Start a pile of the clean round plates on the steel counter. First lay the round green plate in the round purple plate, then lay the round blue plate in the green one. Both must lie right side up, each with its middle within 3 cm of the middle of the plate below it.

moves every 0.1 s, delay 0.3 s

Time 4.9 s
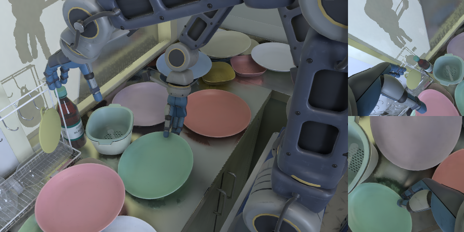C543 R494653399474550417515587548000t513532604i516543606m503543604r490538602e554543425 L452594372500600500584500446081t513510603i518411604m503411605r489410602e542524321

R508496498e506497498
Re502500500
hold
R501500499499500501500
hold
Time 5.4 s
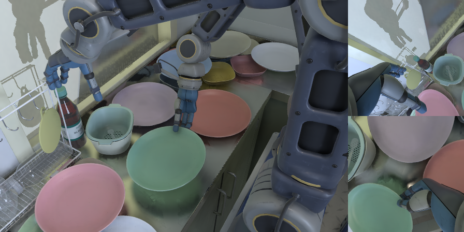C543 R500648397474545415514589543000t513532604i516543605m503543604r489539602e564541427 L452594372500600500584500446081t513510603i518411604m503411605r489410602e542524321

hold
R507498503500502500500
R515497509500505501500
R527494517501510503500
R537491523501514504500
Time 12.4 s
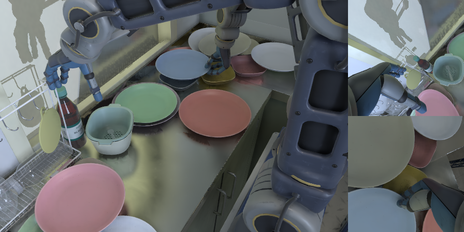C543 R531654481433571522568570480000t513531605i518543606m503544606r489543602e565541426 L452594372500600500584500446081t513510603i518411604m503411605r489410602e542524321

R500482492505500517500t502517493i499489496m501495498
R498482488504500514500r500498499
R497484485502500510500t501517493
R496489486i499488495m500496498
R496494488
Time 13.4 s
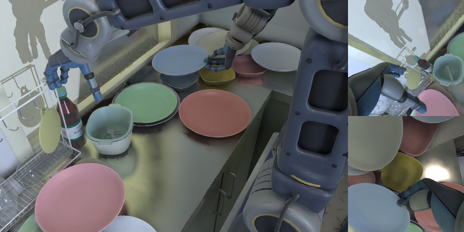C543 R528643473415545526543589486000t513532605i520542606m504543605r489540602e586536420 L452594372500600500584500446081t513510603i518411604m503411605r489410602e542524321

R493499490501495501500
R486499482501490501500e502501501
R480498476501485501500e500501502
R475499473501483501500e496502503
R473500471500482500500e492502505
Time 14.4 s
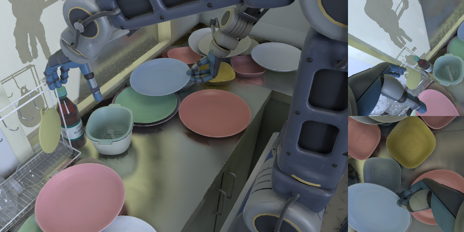C543 R511644454410544493544590504000t513532605i520542606m504543605r489540602e583536422 L452594372500600500584500446081t513510603i518411604m503411605r489410602e542524321

R492515492503498485500t502514495i499491497
R497511497503500487500t501505499i500497499m500499500
R499507499502500491500t500499500i500501500m500501500r500501500
R500504500501500495500t500497500i500504501m500504500r500504500
R500501499t500495500i500506501m500506500r499507501
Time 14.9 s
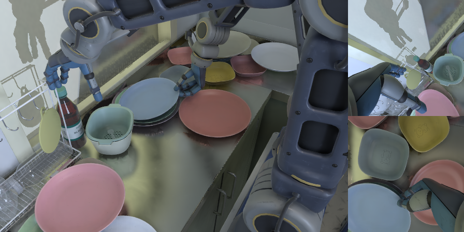C543 R502651445421559482558581513000t512532605i517543606m503543605r489540602e566537420 L452594372500600500584500446081t513510603i518411604m503411605r489410602e542524321

Rt501492499i500514500m500509500r500511500
Rt501495499i500515498r501508500
Rt500499500i500513497m500504501r501507500
Ri500504498
Ri500498500
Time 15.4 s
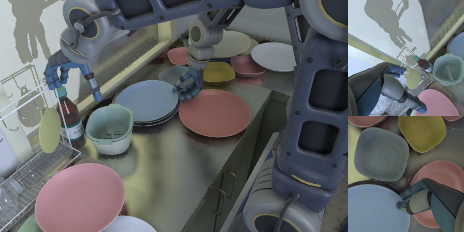C543 R502653445425564483563577514012t513525605i517550607m503550604r489548602e559537418 L452594372500600500584500446081t513510603i518411604m503411605r489410602e542524321

R504497500i500495501r500501500
R510495501
R518488503
R525480505t500499500m500502500r500501500
R528472505t500487500i500512500m500513500r500513500
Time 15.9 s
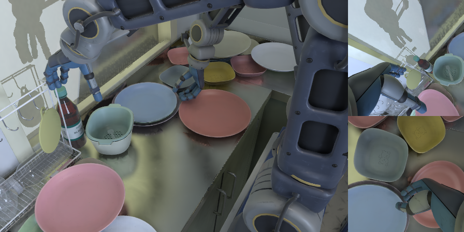C543 R503653445425564483563577514016t512525605i517555605m503553606r490553602e560537418 L452594372500600500584500446081t513510603i518411604m503411605r489410602e542524321

R526466505t500475500i500524500m500525500r500521501
R522462504t500467498i500531500m500533500r500533500
R517461503m500525499
R513468502r500516498
R508478501i500505499
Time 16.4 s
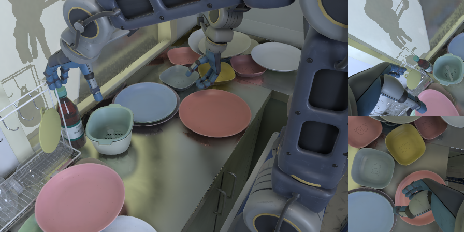C543 R516639448425564484563577514048t512510605i517570606m503570606r490569603e570531409 L452594372500600500584500446081t513510603i518411604m503411605r489410602e542524321

R504487500
hold
hold
hold
hold
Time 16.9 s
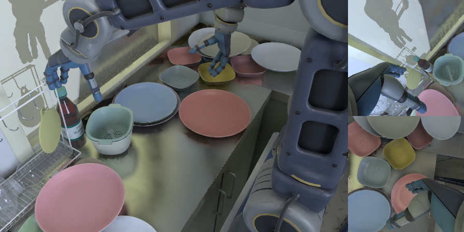C543 R521627449425564483563577514081t512490603i518587605m503589605r489590602e575527397 L452594372500600500584500446081t513510603i518411604m503411605r489410602e542524321

hold
hold
hold
hold
hold
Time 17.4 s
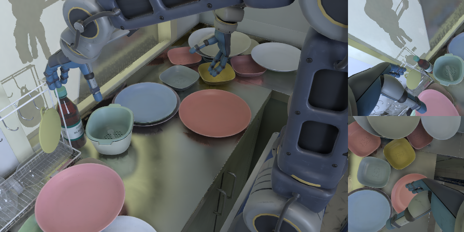C543 R521627449425564483563577514081t512490603i518588605m503589605r489590602e575527397 L452594372500600500584500446081t513510603i518411604m503411605r489410602e542524321

hold
hold
hold
hold
hold
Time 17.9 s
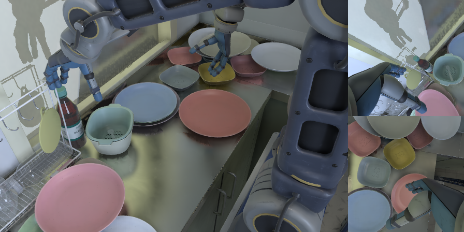C543 R521627449425564483563577514081t512490603i518588605m503589605r489590602e575527397 L452594372500600500584500446081t513510603i518411604m503411605r489410602e542524321

done
